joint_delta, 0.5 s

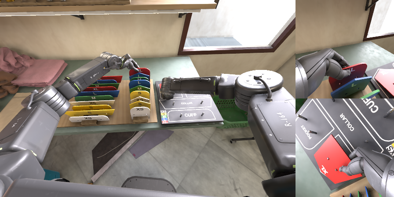R joints 86 18 -116 81 55 -59 -118, 635 -80 50, 90 14 -42, -35 -35 -87, 0, tips 14 34 105, 18 45 106, 4 43 104, -11 39 102, -23 40 92. L joints 66 32 -66 67 -110 39 -129, 705 113 145, 9 -64 -76, -99 -13 0, 3, tips 13 -29 104, 20 -44 106, 5 -44 105, -8 -33 54, -18 -33 50. Torso joints 717. Base. Head 4 51. Camera 129 6 581, 63 5 -78, 8 -100 0

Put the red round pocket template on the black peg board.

R492463529392671460329501t499510496i499492497m500499500r500499499l500500500 L505499501499503505501497t505465479i495516490m498515490r500499496l501499496 B500500500 E501500
